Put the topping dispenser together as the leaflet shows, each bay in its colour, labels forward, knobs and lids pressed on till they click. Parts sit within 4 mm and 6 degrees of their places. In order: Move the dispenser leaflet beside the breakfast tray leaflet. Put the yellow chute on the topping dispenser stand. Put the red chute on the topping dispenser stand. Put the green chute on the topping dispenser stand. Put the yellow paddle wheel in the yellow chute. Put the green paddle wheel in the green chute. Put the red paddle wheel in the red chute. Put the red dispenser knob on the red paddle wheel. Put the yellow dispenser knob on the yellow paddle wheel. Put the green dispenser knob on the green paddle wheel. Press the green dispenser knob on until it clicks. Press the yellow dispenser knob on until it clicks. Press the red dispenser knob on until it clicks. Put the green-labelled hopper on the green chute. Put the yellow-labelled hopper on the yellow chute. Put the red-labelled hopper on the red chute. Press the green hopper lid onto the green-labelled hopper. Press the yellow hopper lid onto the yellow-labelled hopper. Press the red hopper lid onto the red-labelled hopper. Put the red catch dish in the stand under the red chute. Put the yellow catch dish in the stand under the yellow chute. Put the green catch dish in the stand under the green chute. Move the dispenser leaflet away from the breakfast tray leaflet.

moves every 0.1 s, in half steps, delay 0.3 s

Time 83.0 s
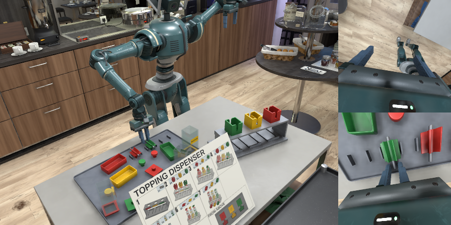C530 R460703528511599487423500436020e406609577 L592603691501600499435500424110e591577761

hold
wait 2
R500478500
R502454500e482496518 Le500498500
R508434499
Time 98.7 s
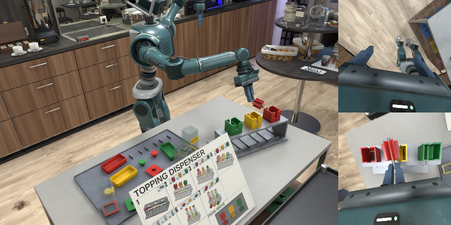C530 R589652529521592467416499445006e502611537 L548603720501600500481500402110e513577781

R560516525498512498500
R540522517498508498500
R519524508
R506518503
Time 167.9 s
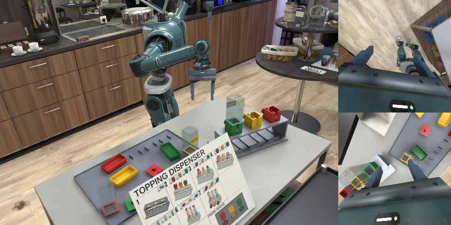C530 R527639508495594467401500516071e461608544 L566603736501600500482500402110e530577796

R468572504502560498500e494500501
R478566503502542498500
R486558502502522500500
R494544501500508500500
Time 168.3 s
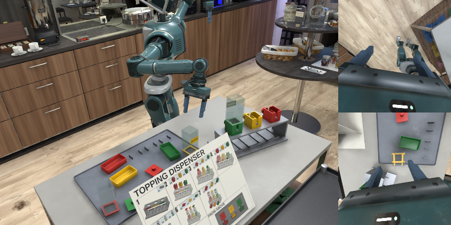C530 R518657509481595477422499563071e457609545 L566603736501600500482500402110e530577796

R498530500
R500516500
R500510500
R500506500
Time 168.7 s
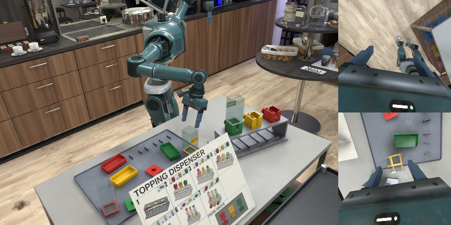C530 R515668509478596481433499574071e457609545 L566603736501600500482500402110e530577796

hold
hold
hold
R500520498
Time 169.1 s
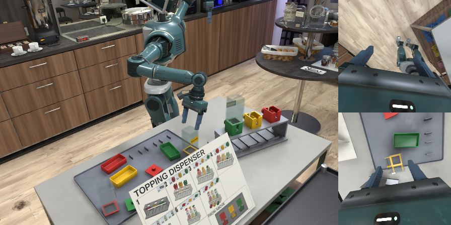C530 R515670509478596481433499574071e457609545 L566603736501600500482500402110e530577796

R500542498502500498500
R500550498
R500544500
R500530502
R500516500
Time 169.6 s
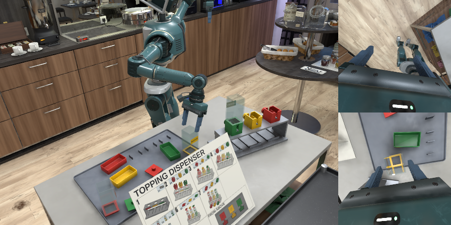C530 R515674509478596481433499574071e457609545 L566603736501600500482500402110e530577796

hold
hold
R500500500500500500495
hold
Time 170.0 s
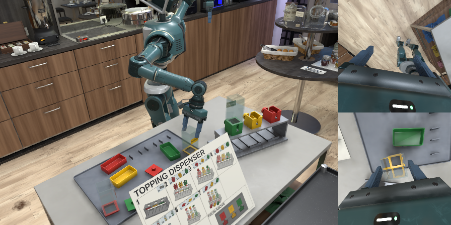C530 R515681509479596481433499574071e459609545 L566603736501600500482500402110e530577796

R500500500500500500495
hold
R500500500500500500495
hold
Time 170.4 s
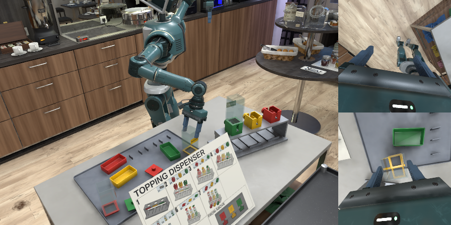C530 R515681509479596481433499574066e459609545 L566603736501600500482500402110e530577796

R500500500500500500495
hold
hold
hold
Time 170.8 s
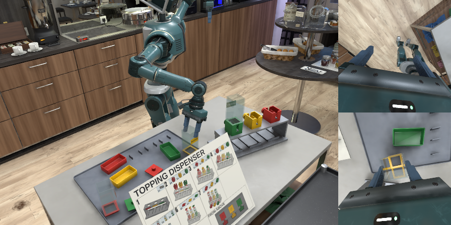C530 R515681509479596481433499574056e459609545 L566603736501600500482500402110e530577796

R502478504500494500500
R507458509500488500500
R519448522498468500500
R529452537498450500500
R534460542500440500500e486502504
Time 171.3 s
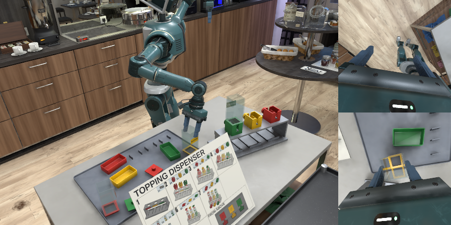C530 R515680509479596481432499573056e458609545 L566603736501600500482500402110e530577796

R533468540500444502500e490506503
R528476533500454500500
R522480528500464500500
R514486518500474500500
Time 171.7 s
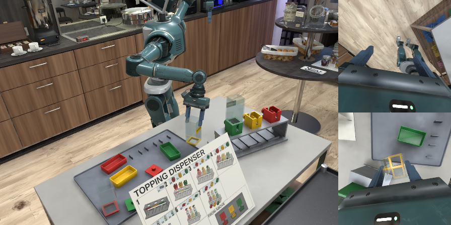C530 R520670515486596475413500549056e455608546 L566603736501600500482500402110e530577796

R512490513500482500500
hold
hold
hold
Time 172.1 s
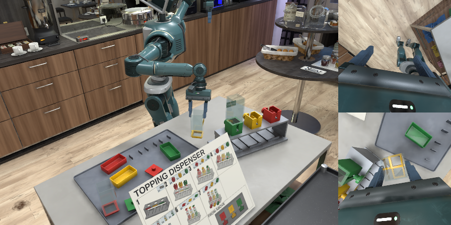C530 R525666521493596471403500523056e454609547 L566603736501600500482500402110e530577796

B498498502
B492492507
B485483515
B478475522
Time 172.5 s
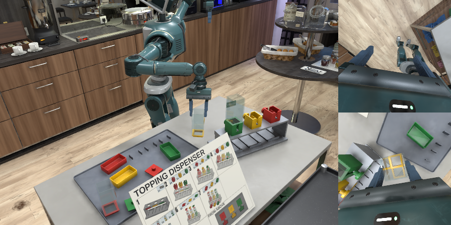C530 R525665522494596471402500519056e454609547 L566603736501600500482500402110e530577796

B473470527
B471468528
B473469528
B476473524
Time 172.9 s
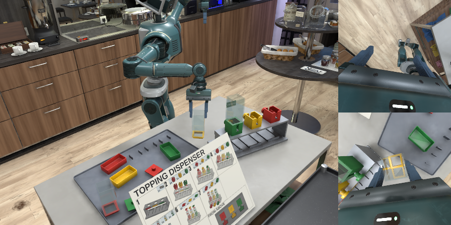C530 R525665518496596471401500515056e453609541 L555603734501600500487500401110e519577793

B482480519
B489489511
B495495506
B491493507
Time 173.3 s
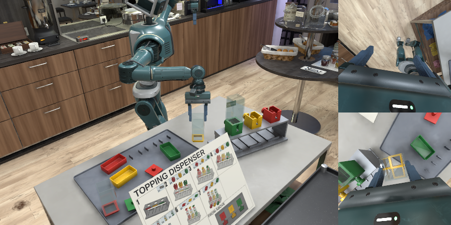C530 R524665511498596471400500507056e450609528 L537603729501600500494500400110e497577785

B481485515
B470476524
B464470530
B463468531
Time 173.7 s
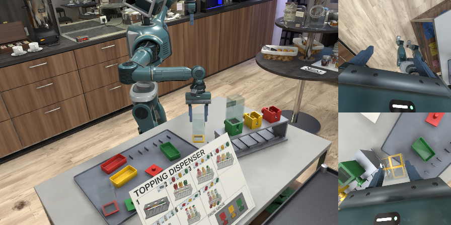C530 R524665511498596471400500504056e449609524 L533603728500600500497500400110e489577782

B466471529
B473478523
B483487514
hold
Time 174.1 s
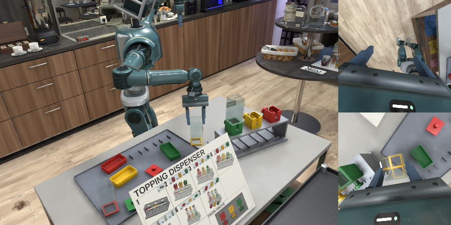C530 R521665504501596471400500496056e446609514 L511603722501600500505500400110e466577773

hold
hold
hold
hold
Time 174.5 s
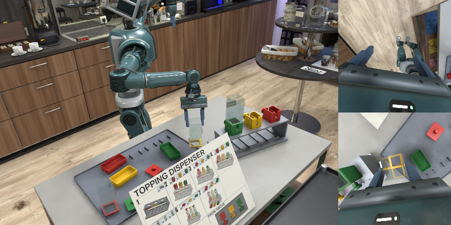C530 R520665502502596471400500493056e444609507 L502603719501600500509500400110e452577767

hold
hold
R500476502
R503450506500496500500
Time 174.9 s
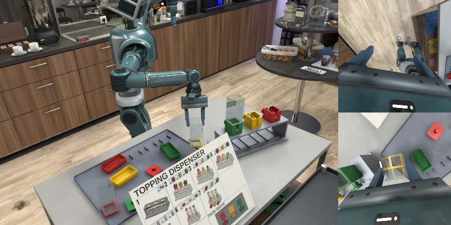C530 R520665502502596471400500493056e445609507 L503603719501600500509500400110e453577768

R515424520500486500500
R529412539500474500500
R546416565500458500500
R561426585500444500500
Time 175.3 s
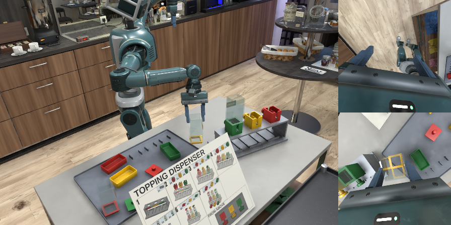C530 R521659503503596471400500491056e445609507 L503603719501600500509500400110e453577768

R566436594500438500500
R569438596502436500500
R572436594502432500500
R579432583500430500500
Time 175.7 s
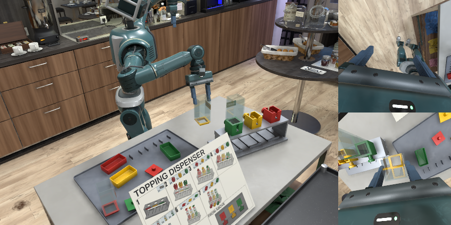C530 R531642517512596473409500459056e454609507 L503603719501600500509500400110e453577768

R588430557500426500500e588484525
R596426526500422500500e580478528
R599428489502424500500e568474530
R596434464500428498500
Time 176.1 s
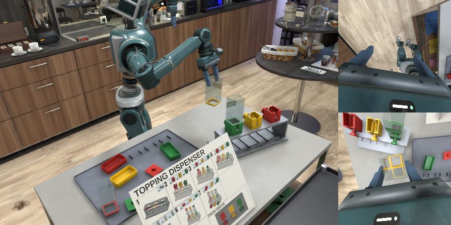C530 R546628536522596482439500421056e472608510 L503603719501600500509500400110e453577768

R588442449500436498500
R582446445500442498500
R570462451500450498500
R559484458498460498500
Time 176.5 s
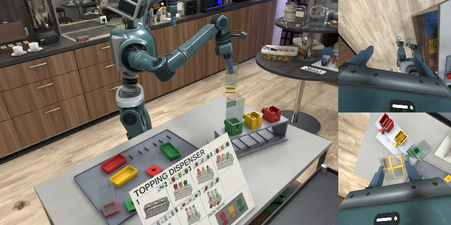C530 R566614533528596497488500401056e488603516 L503603719501600500509500400110e453577768

R550498462498466498500
R548502462498466498500
R540534467498470500500
R531580476498478500500
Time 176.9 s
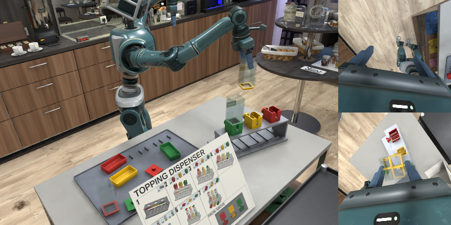C530 R580607525527596507522501402056e501596526 L503603719501600500509500400110e453577768

R518606482498488500500
R506602487
R499582494
R498562500
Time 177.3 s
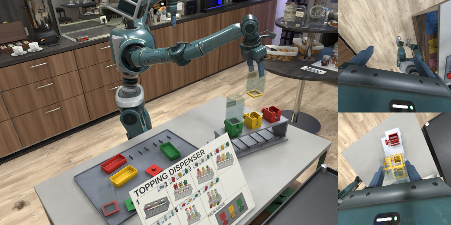C530 R588617519526596511540500408056e508594534 L503603720501600500509500400110e453577768

R500542500
R500528500
R500516500
R498508500
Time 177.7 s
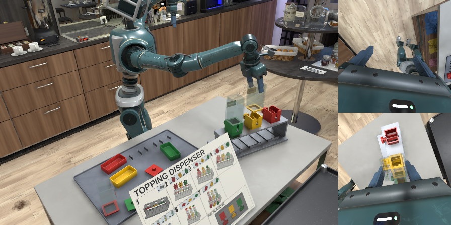C530 R588633519526596512541500409056e505604528 L503603719501600500509500400110e453577768

R500504500
R500502500
hold
hold
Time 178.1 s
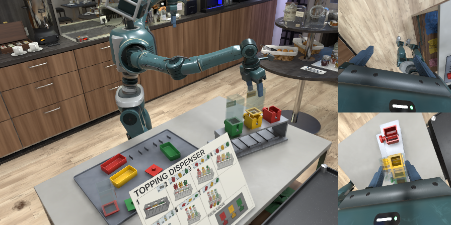C530 R588637518526596512541500409056e504606527 L503603719501600500509500400110e453577768

R500500500
R500506500
R502512500
R502516500
R500516500
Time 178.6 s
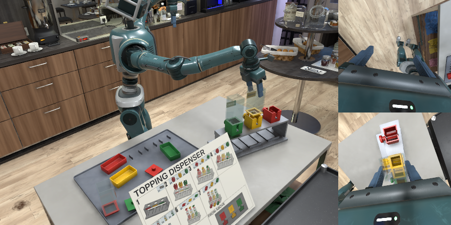C530 R588637518526596512541500409056e504606527 L503603719501600500509500400110e453577768

R500516500
R500514500
R500510500
hold
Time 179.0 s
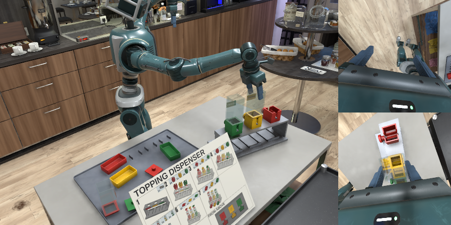C530 R588640518526596512541500409056e503608527 L503603719501600500509500400110e453577768

R500506500500500500500
hold
hold
R500506500500500500512
hold
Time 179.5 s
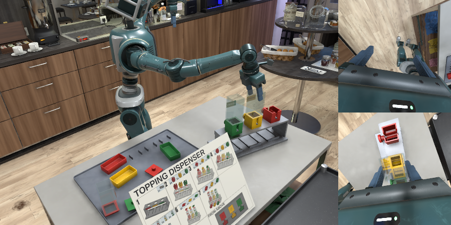C530 R588641518526596512541500409056e503609526 L503603719501600500509500400110e453577768

hold
hold
R500496500
R500476500
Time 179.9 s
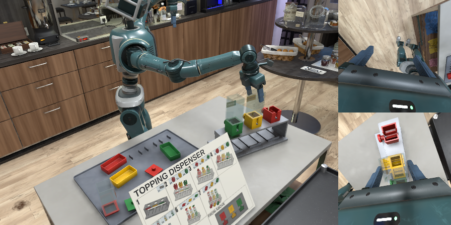C530 R588642518526596512541500409068e502609526 L503603719501600500509500400110e453577768

R500454500
R496434497500504500500
R489426489500508500500
R473430475502518498500
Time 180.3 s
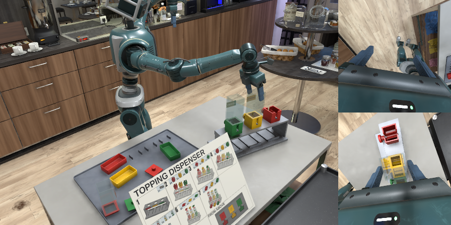C530 R588639518526596512541500409068e503608526 L503603719501600500509500400110e453577768

R457446461501528496500
R434472438501544494500
R418498424501554492500
R407518415501562490500
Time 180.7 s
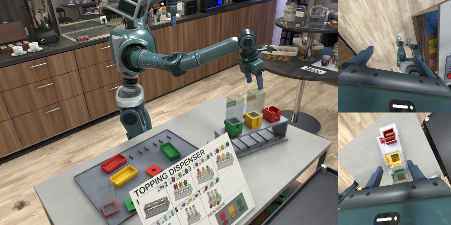C530 R585625515528595510533500405068e503602527 L503603720501600500509500400110e453577768

R404528413501562490500
R404530411499562490500
R404532413497562490500
R402532414497564490500
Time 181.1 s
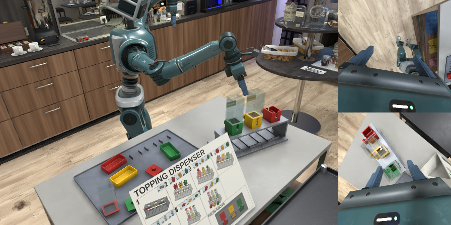C530 R568625499536593497494500400068e484606514 L503603719501600500509500400110e453577768

R400532412497562490503
R400530412495562493500
R398532412493564493500e421502500
R395532416491564495500e430504505
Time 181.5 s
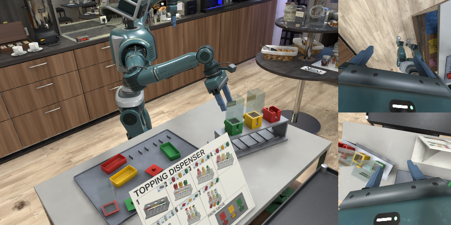C530 R548632481538590479451500413068e461609508 L503603719501600500509500400110e453577768

R389532421491564495500e431500509
R386530428491562495500e439494510
R383530434492562497500e445496511
R378532441490564497500e449498512
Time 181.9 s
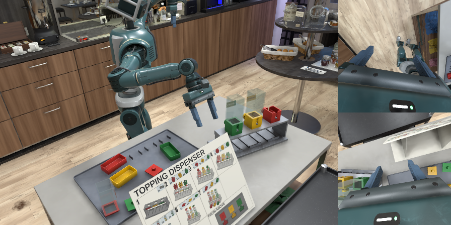C530 R527639463528587459417500444071e444609507 L503603719501600500509500400110e453577768

R374532447490564499500e451498514
R371530454490562501500e459494513
R371530456490562501500e465496512
R371532456490564501500e475500509
